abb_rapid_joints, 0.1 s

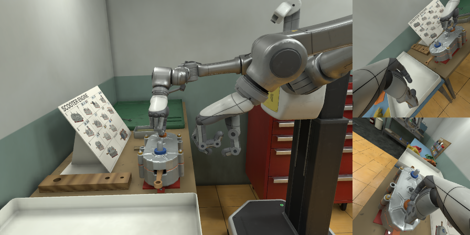R joints 83 20 -68 91 79 -58 7, 597 197 903, 0 -2 -100, 17 98 -1, 6, tips 17 34 121, 19 66 122, 7 47 80, -11 44 71. L joints 59 126 -67 116 122 -41 -14, 448 599 1003, 0 0 -100, -97 25 0, 9, tips 17 -32 122, 18 -69 124, 7 -47 80, -10 -44 71. Torso joints 614. Base. Camera 526 1091 1243, 2 -96 -30, -100 -1 -4
T_ROB_R: MoveAbsJ [82.9,19.9,-68.1,91.4,79.4,-58.4,7.3], vmax, fine, tool0;
T_ROB_R: g_MoveTo 6.2;
T_ROB_R: Set_thumb [17.0,34.2,121.4];
T_ROB_R: Set_index [18.9,66.3,122.5];
T_ROB_R: Set_middle [6.6,46.9,80.2];
T_ROB_R: Set_ring [-10.7,43.6,71.4];
T_ROB_L: MoveAbsJ [58.7,125.7,-67.3,115.6,121.5,-40.9,-14.1], vmax, fine, tool0;
T_ROB_L: g_MoveTo 9.2;
T_ROB_L: Set_thumb [16.7,-32.5,122.2];
T_ROB_L: Set_index [18.1,-68.8,123.5];
T_ROB_L: Set_middle [7.0,-46.8,80.2];
T_ROB_L: Set_ring [-10.4,-43.5,70.9];
Set_torso [614.4];
Set_base [0.0,0.0,0.0];

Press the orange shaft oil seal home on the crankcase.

T_ROB_R: MoveAbsJ [81.9,19.4,-68.8,90.9,78.8,-57.9,6.9], vmax, fine, tool0;
T_ROB_R: g_MoveTo 0.0;
T_ROB_R: Set_thumb [17.1,38.7,120.9];
T_ROB_R: Set_index [18.9,62.4,122.0];
T_ROB_R: Set_middle [6.6,46.9,77.7];
T_ROB_R: Set_ring [-10.7,43.6,69.4];
T_ROB_L: MoveAbsJ [58.6,125.4,-67.2,115.3,121.5,-41.1,-14.0], vmax, fine, tool0;
T_ROB_L: g_MoveTo 9.3;
T_ROB_L: Set_thumb [16.6,-32.2,122.2];
T_ROB_L: Set_index [18.0,-69.0,123.4];
T_ROB_L: Set_middle [6.2,-47.0,79.9];
T_ROB_L: Set_ring [-10.4,-43.3,70.4];
Set_base [0.1,-0.1,0.0];
